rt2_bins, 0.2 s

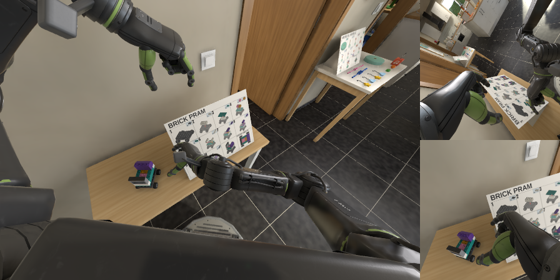R 317 168 976, -9 73 -68, 99 12 0, 57, tips 15 -2 125, 15 96 125, 6 43 74, -10 41 66, -22 39 59. L 392 134 1233, 17 7 -98, -31 95 1, 49, tips 15 -3 124, 15 -90 125, 7 -44 74, -10 -40 66, -22 -39 60. Base. Camera 96 10 1424, 59 7 -81, 11 -99 0

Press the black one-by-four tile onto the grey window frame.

0 128 128 128 128 128 128 102 128 128 128 128 128 128 128 128 128 128 128 128 128 128 128 128 125 131 126 128 133 125 128 128 128 128 128 128 128 128 128 128 128 128 128 128 128 128 128 128
